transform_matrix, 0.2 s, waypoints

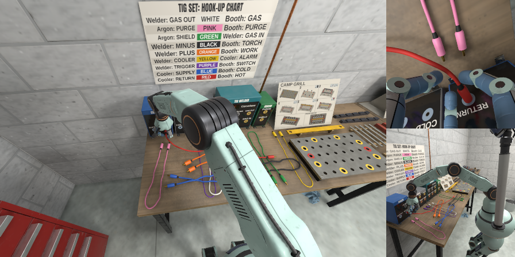R 602 278 85, 14 1 -99, 83 55 12, 26, tips 0 -21 147, 18 10 147, -19 11 147. Base. Head -8 46. Camera 52 199 685, 69 -10 -72, -14 -99 0
matrix: -0.543 0.828 0.142 0.602 0.837 0.548 0.005 0.278 -0.074 0.122 -0.990 0.085; gripper: 0.026; thumb: 0.000 -0.021 0.147; index: 0.018 0.010 0.147; middle: -0.019 0.011 0.147
base: 0.000 0.000 0.000
head: -0.138 0.803

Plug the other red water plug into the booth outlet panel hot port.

matrix: -0.521 0.842 0.142 0.584 0.851 0.526 0.001 0.258 -0.074 0.122 -0.990 0.104
